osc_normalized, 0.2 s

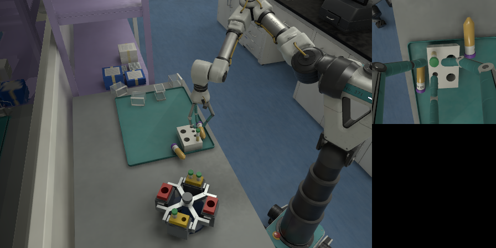R 238 -536 158, 0 0 -100, 53 -84 0, 32, tips 0 -22 199, 19 11 199, -19 11 200. Base. Camera 955 177 1054, -50 -56 -66, -75 66 1

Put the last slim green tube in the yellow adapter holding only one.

[-0.002, -0.004, -0.063, 0.000, 0.000, 0.000, 0.63, 0.000, 0.000, 0.000, 0.000, 0.000, 0.000, 0.000, 0.000, 0.000, 0.000, 0.000, 0.000]
